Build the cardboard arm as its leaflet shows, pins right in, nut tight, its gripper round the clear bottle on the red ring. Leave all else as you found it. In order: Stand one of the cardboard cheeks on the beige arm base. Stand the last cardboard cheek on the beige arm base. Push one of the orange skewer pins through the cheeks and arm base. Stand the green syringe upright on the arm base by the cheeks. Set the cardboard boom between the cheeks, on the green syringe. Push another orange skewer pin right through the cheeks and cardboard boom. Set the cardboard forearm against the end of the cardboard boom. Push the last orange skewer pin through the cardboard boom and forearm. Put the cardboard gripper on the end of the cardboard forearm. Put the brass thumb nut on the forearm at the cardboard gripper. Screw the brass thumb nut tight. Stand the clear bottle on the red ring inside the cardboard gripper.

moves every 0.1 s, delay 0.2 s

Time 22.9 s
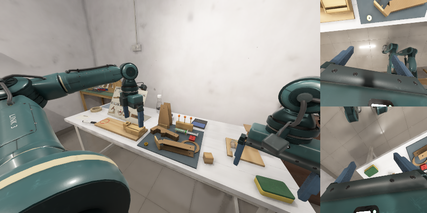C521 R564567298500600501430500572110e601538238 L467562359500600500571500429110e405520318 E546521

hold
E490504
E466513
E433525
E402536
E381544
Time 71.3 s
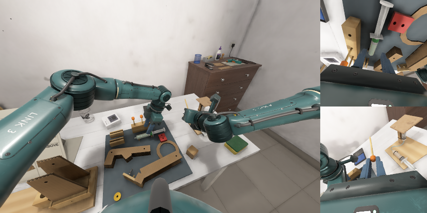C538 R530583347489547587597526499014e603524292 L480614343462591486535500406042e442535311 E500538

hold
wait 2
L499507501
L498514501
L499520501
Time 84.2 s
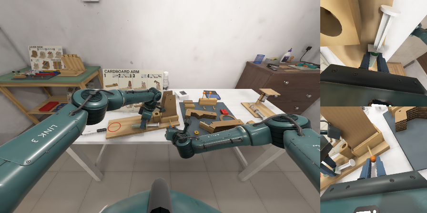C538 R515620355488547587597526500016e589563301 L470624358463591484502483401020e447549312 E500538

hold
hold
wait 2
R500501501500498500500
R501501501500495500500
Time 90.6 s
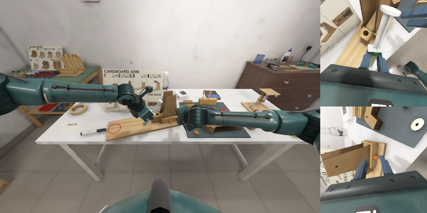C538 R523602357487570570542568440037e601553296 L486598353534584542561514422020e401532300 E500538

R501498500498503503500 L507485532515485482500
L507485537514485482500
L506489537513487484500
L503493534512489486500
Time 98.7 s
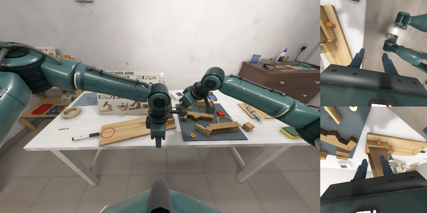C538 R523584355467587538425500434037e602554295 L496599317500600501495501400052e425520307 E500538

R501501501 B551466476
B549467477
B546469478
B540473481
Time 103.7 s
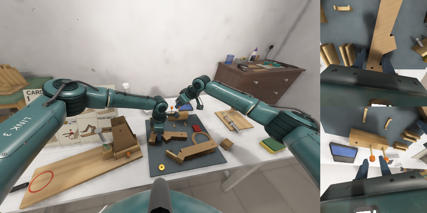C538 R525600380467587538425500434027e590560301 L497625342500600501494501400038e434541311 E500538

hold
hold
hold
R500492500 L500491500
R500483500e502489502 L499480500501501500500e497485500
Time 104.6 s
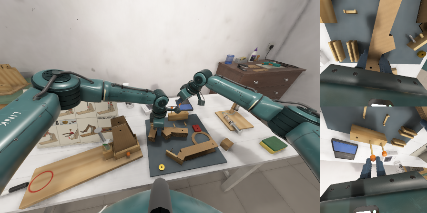C538 R525593380467587538425500434014e590556302 L497615343499600505494505400031e433535311 E500538

R499481497508495496500 L482453520525505510500e496459489
R499490495514490493500 L482453521526505510500e496461487
R498496493518487491500 L483453521526505510500e498465486
R497498492521486490500 L483452521526505511500e498468485
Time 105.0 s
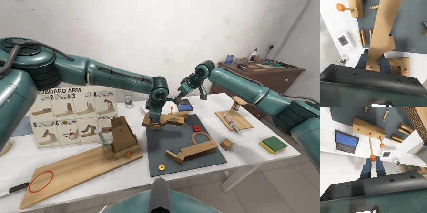C538 R525584379469585543428509431014e591552302 L490595350488592537485535408031e430519307 E500538

R497498492522485490500 L483451521526505510500e498471484
R497498492521485489500 L483450520526505510500
R497498492521485489500 L484450519525504510500
R496498491521485490500 L484449519526504510500
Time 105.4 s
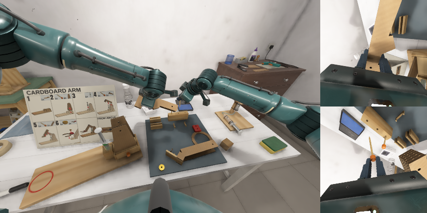C538 R524582376470573562448542425014e598553298 L482573360480568571470565430031e429504301 E500538

R496497491521486490500 L484449518526505511500e497482486
R495497490521486489500 L484450517526505511500e492489490
R495497490521485490500 L486454515524504509500e484501497
R495498490521485490500 L487460514521503508500e480509502
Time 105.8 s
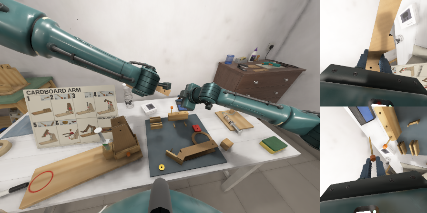C538 R522581372465555576474572436014e604555292 L475550368478532592454580462031e427495294 E500538

R495497490522485489500 L491470510515503506500e485507501
R495496489522485489500 L494480506510502504500e489505501
R495497489521485490500 L497490502506501502500e494504501
R495497489521485490500 L499497501e498502501
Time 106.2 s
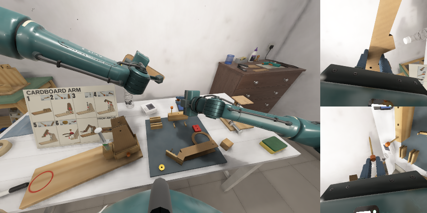C538 R520580367455536582500592460014e610559287 L471535373482503598445582487031e420497293 E500538

R495497489520487490500
R496497490517489492500
R497498493512491494500
R498499496508494496500
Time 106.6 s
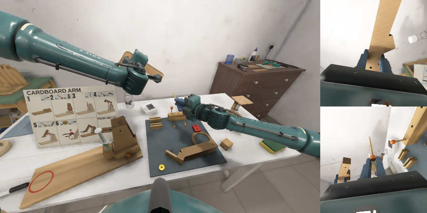C538 R517578362442519579520598492014e613562281 L470533374482500598444582490031e419498294 E500538

R498499498504497498500
hold
hold
hold
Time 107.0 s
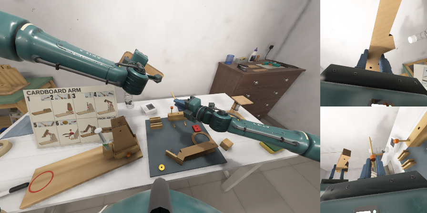C538 R516578360437514576526597504014e615564279 L470533374482500598444582490031e419498294 E500538

B496501503
B485502512
R500499499501500500500 B471502524
B458503535
B449504542
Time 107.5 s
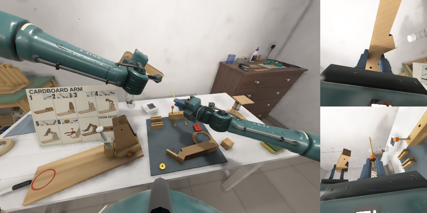C538 R516578360437514576526597503014e614564278 L470534373482500598444582490031e418498293 E500538

B444504546
B444503547
B449503543
B457503536
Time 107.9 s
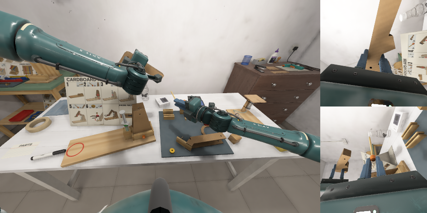C538 R517578360437514576526597504014e615564278 L470534374482500598444582490031e419498294 E500538

B469502526
B484501514
hold
hold
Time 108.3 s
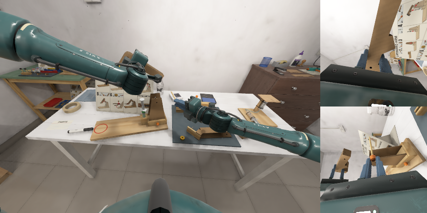C538 R517578360437513577526596504014e615564279 L470533374482500598444582490031e419498294 E500538

hold
hold
hold
hold
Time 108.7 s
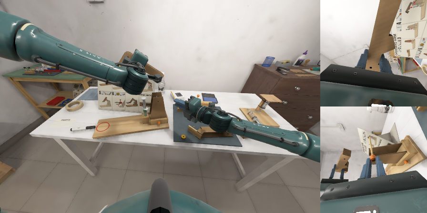C538 R517578360437514576526597504014e615564278 L470534374482500598444582490031e419498294 E500538

R498500491 L500508499
R497501481 L499518498
R495502470 L499527498e498520513
R492503461 L499531498e497525515
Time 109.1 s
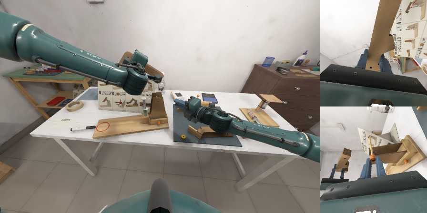C538 R516578359437514576526597504014e615564278 L470535373482500598444582490031e419498294 E500538

R488504454 L499527498
R484505451 L500518499
R476507455 L500510500
R470509467
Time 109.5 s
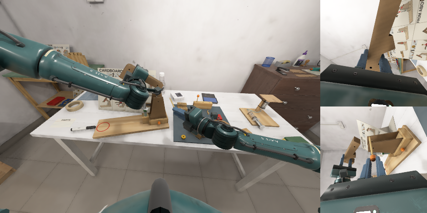C538 R513580342437514577526596504014e617568273 L470547372482500598444582490031e418507299 E500538

R473509496
R481506522
R489503527
R495501520e493495512
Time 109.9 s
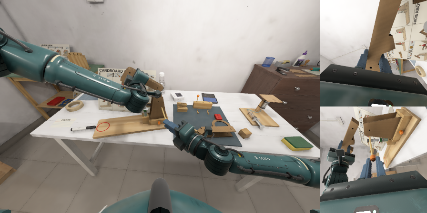C538 R502583330437513577526597504014e610577276 L470549373482500598444582490031e419508301 E500538

R498500510
hold
hold
hold
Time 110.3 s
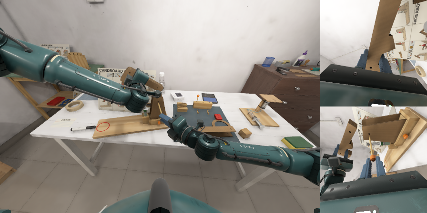C538 R499584339437513577526597504014e607576281 L470549372482500598444582490031e419508300 E500538

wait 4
R500500501
hold
R500500501
hold
hold
L501507498
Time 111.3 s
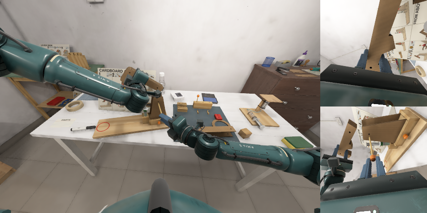C538 R499584339437513577526597504014e606576281 L470549372482500598444582490031e419508300 E500538

L502515498500501500500e498513506
L501522499e494521508
L500526500500501501500e499523509
L500528500
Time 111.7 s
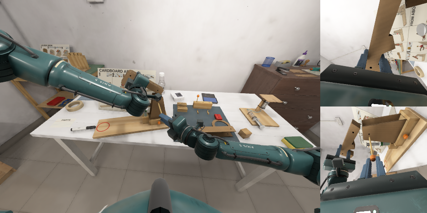C538 R499584339437513577526597504014e606576281 L470554372483500599444582490031e418511302 E500538

L501526500500500500500e501522508
L500521500e498521506
L499514500e497515503
Le498507501
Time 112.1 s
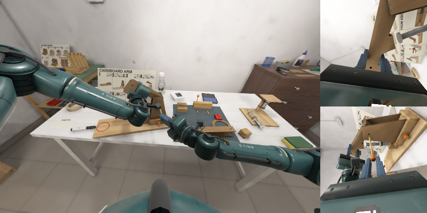C538 R499584339437513577526597504014e606576281 L471565372484500599443582491031e418521305 E500538

L500502500
L500500500
hold
hold
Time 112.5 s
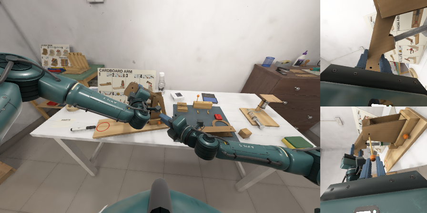C538 R499584339437513577526597504014e606576281 L470568372484500599443582491031e418525306 E500538

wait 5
L501500501
hold
L500500500
hold
R500500501
R500499505499501500500 L501500498
R499499509499502500500 L502500497500500499500
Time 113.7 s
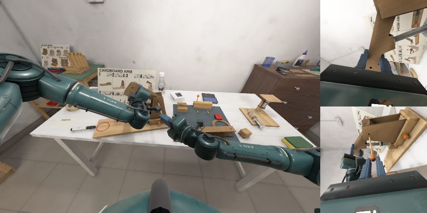C538 R499584339437513577526597504014e607576281 L470568372484500599443582491031e418525306 E500538

R498499511
R498499510
R498500511
R498500513
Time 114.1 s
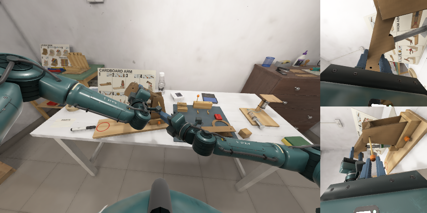C538 R498583343439514578526597503014e605576283 L471568371484500599444582491031e418525306 E500538

R497500520
R495500527
R494500531
R495500530
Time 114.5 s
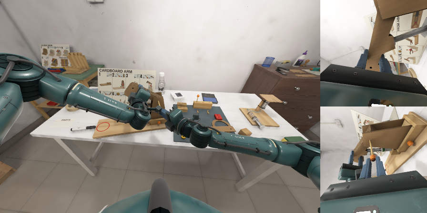C538 R497583351438514578526597503014e603575285 L471568371484500599444582491031e418525307 E500538

R496500526 L501500499
R496500520
R497500516
R498500514
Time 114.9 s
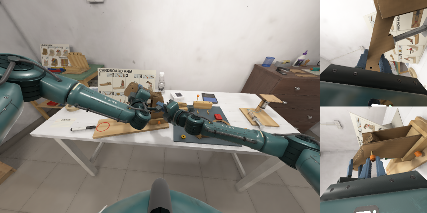C538 R495583362438514577526597503014e598574290 L470567372482500598444582490031e418525307 E500538

R498499510
hold
R499499504499501500500
hold
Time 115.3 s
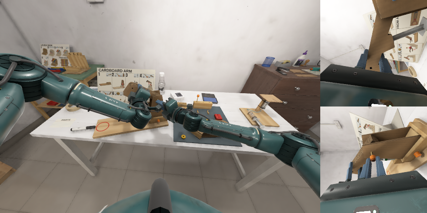C538 R494584366438514577526597503014e596574292 L470567372480500598443582489031e419525307 E500538

hold
R498499506
R498499509
R498499510
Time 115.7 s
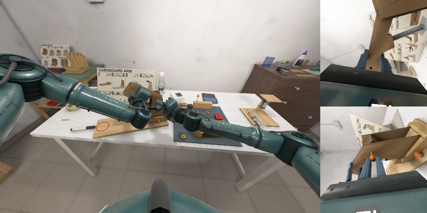C538 R494584366438514577526597503014e596573292 L470567372481500598443582489031e419525307 E500538

R498499510
R498499511
R498498511
hold
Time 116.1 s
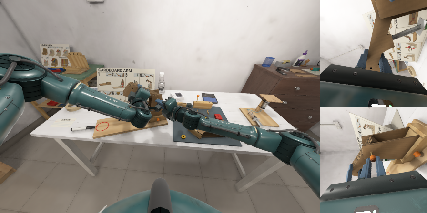C538 R494584368438514577526597503015e595573293 L469568372479501598444582488031e419525307 E500538

hold
R498499504
hold
hold
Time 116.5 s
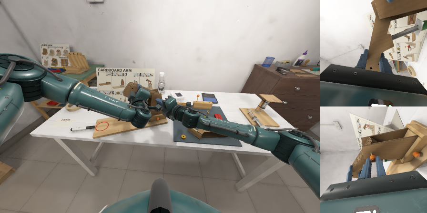C538 R494584370438514577526597503015e595573293 L469568372480501598444582488031e419525307 E500538

R499499503
R499499501
R500499499
R500499499500500500514
R500500499500500500511
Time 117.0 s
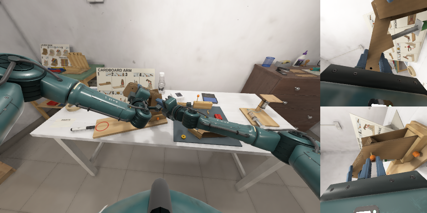C538 R494584369438514578526597503015e595573293 L470568372480501598444582488031e419525307 E500538

hold
hold
L501500499501501500500
hold
hold
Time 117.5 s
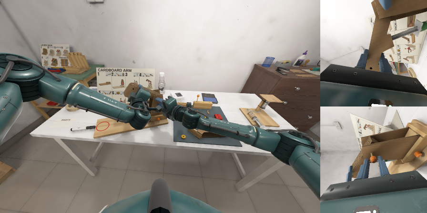C538 R494584369439514578526597503026e595573293 L471568371483501599444582490031e418525306 E500538

R500500501501498500500 L501500500
R500500501502496501500
R500499502503495501500
R500499502503495501500
R500499502503496501500
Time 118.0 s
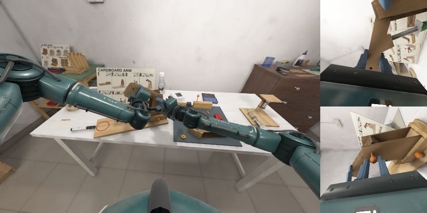C538 R494584369436512575525597506026e595574293 L471568371484501599444582490031e418525306 E500538

R500500501502497501500
R500500500501498500500
R500500500
hold
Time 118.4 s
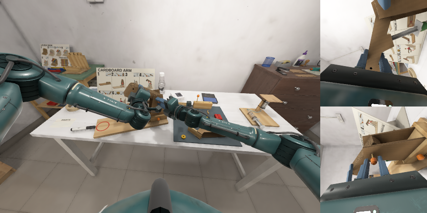C538 R494583370431509572523597511026e596575291 L471568371484501599444582490031e418525306 E500538

R500501500500500500474
hold
R500500500
hold
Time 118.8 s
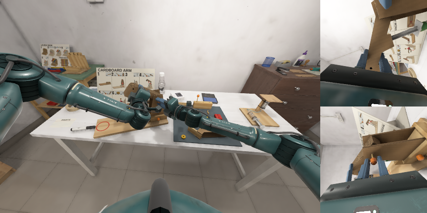C538 R494584370431509572524596511019e596575291 L471568371484501599444582490031e418525306 E500538

hold
hold
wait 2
R499498500
hold
